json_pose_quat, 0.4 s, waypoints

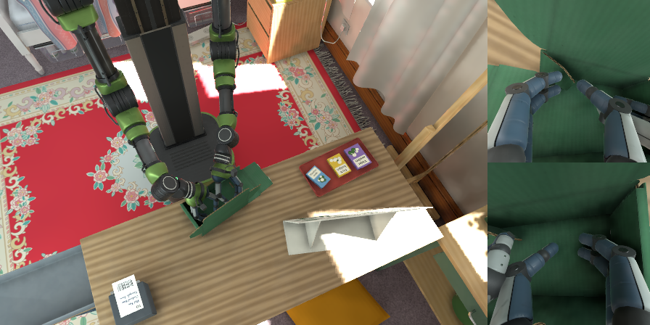R 613 -54 887, 44 21 -87, 23 -97 -12, 29, tips 0 -24 146, 12 23 147, -12 21 146. L 605 42 912, 78 2 -62, 22 -94 26, 22, tips 0 21 146, 12 -18 146, -12 -19 146. Base. Camera 1025 -110 2198, -38 18 -91, 40 92 1
{"right": {"position": [0.613, -0.054, 0.887], "rotation": [0.086, -0.962, -0.100, -0.237], "gripper": 0.029, "thumb": [0.000, -0.024, 0.146], "index": [0.012, 0.023, 0.147], "middle": [-0.012, 0.021, 0.146]}, "left": {"position": [0.605, 0.042, 0.912], "rotation": [0.067, 0.886, 0.159, 0.431], "gripper": 0.022, "thumb": [0.000, 0.021, 0.146], "index": [0.012, -0.018, 0.146], "middle": [-0.012, -0.019, 0.146]}, "base": [0.000, 0.000, 0.000]}

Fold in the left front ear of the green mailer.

{"right": {"position": [0.613, -0.054, 0.882], "rotation": [0.086, -0.963, -0.103, -0.234], "gripper": 0.036, "thumb": [0.000, -0.024, 0.145], "index": [0.012, 0.024, 0.147], "middle": [-0.012, 0.034, 0.150]}, "left": {"position": [0.591, 0.087, 0.904], "rotation": [-0.043, 0.898, 0.107, 0.424], "index": [0.012, -0.019, 0.147], "middle": [-0.012, -0.019, 0.147]}}
